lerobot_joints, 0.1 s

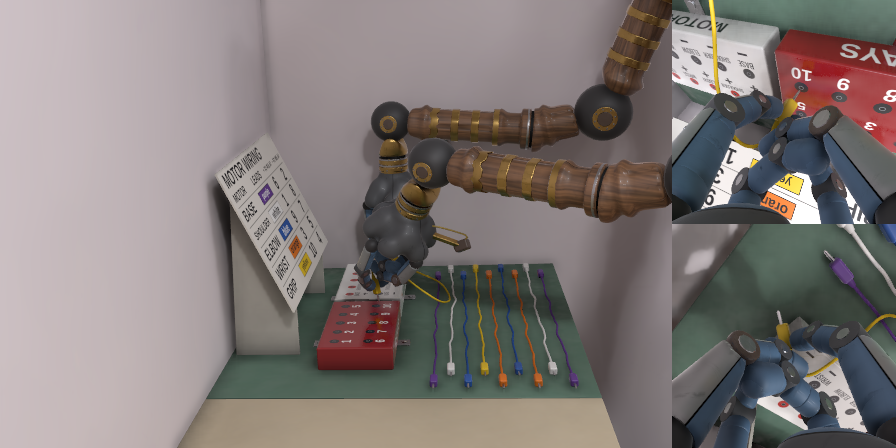R joints 27 17 -22 79 6 -95 -95, 649 -343 55, -1 0 -100, 0 100 0, 0, tips 0 17 151, 12 9 176, 0 -24 111, -14 -3 179. L joints -3 8 -23 88 15 -64 -22, 671 -68 88, 40 -39 -83, -59 59 -56, 0, tips 0 -18 148, 14 -1 179, 0 24 111, -13 0 178. Torso joints 603. Base. Camera 523 1474 600, 13 -96 -25, -99 -12 -6
{"right_j1.pos": 26.9, "right_j2.pos": 16.9, "right_j3.pos": -22.2, "right_j4.pos": 79.4, "right_j5.pos": 6.4, "right_j6.pos": -95.4, "right_j7.pos": -94.8, "right_grip.pos": 0, "right_thumb_x.pos": 0.0, "right_thumb_y.pos": 17.0, "right_thumb_z.pos": 151.3, "right_index_x.pos": 12.2, "right_index_y.pos": 9.4, "right_index_z.pos": 175.7, "right_middle_x.pos": 0.0, "right_middle_y.pos": -24.0, "right_middle_z.pos": 111.4, "right_ring_x.pos": -13.7, "right_ring_y.pos": -2.6, "right_ring_z.pos": 179.1, "left_j1.pos": -2.5, "left_j2.pos": 8.3, "left_j3.pos": -23.0, "left_j4.pos": 88.2, "left_j5.pos": 14.9, "left_j6.pos": -63.7, "left_j7.pos": -21.5, "left_grip.pos": 0, "left_thumb_x.pos": 0.0, "left_thumb_y.pos": -17.8, "left_thumb_z.pos": 148.4, "left_index_x.pos": 14.1, "left_index_y.pos": -0.7, "left_index_z.pos": 178.7, "left_middle_x.pos": 0.0, "left_middle_y.pos": 24.4, "left_middle_z.pos": 110.7, "left_ring_x.pos": -12.9, "left_ring_y.pos": 0.4, "left_ring_z.pos": 177.9, "t1.pos": 603.3, "forward.pos": 0.0, "left.pos": 0.0, "turn_left.pos": 0.0}

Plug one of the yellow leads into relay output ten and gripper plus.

{"right_j1.pos": 26.9, "right_j2.pos": 15.5, "right_j3.pos": -21.2, "right_j4.pos": 83.8, "right_j5.pos": 7.6, "right_j6.pos": -97.4, "right_j7.pos": -92.2, "right_grip.pos": 0, "right_thumb_x.pos": 0.0, "right_thumb_y.pos": 20.6, "right_thumb_z.pos": 146.7, "right_index_x.pos": 10.2, "right_index_y.pos": 8.4, "right_index_z.pos": 175.7, "right_middle_x.pos": 0.0, "right_middle_y.pos": -26.3, "right_middle_z.pos": 113.8, "right_ring_x.pos": -9.8, "right_ring_y.pos": -1.6, "right_ring_z.pos": 177.2, "left_j1.pos": -2.5, "left_j2.pos": 7.9, "left_j3.pos": -23.0, "left_j4.pos": 88.8, "left_j5.pos": 14.7, "left_j6.pos": -63.9, "left_j7.pos": -21.5, "left_grip.pos": 0, "left_thumb_x.pos": 0.0, "left_thumb_y.pos": -20.6, "left_thumb_z.pos": 146.0, "left_index_x.pos": 6.8, "left_index_y.pos": -0.6, "left_index_z.pos": 174.9, "left_middle_x.pos": 0.0, "left_middle_y.pos": 25.7, "left_middle_z.pos": 113.3, "left_ring_x.pos": -6.2, "left_ring_y.pos": 0.2, "left_ring_z.pos": 174.3, "t1.pos": 603.5, "forward.pos": 0.3, "left.pos": -0.1, "turn_left.pos": 0.0}
